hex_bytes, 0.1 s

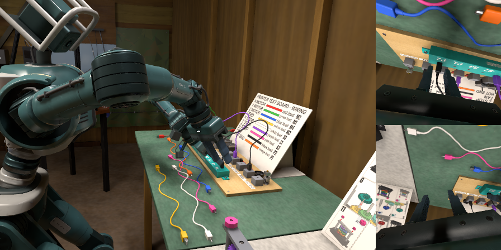R 104 294 766, 49 87 6, -54 24 81, 44. L 123 395 1005, 69 70 16, -25 2 97, 26. Base. Camera 467, 1 25 97, 100 -3 0

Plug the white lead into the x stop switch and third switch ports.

8AE80583F7FD9026929997F580471980B82A831C37800800800
